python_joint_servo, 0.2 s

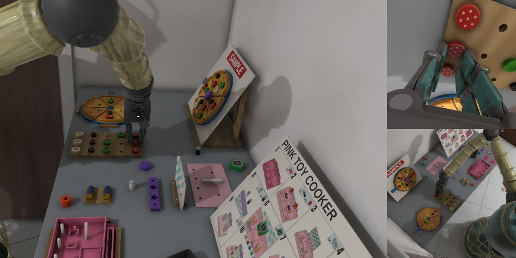R joints 129 37 35 117 -65 -36 -14, 678 -137 39, 10 28 -96, -93 36 1, 25. Torso joints 530. Camera 280 -1102 683, 47 73 -50, 87 -48 11
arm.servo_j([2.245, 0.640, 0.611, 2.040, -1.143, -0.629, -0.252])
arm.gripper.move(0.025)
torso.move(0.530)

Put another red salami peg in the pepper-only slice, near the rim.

arm.servo_j([2.270, 0.637, 0.626, 2.041, -1.112, -0.653, -0.258])
arm.gripper.move(0.019)
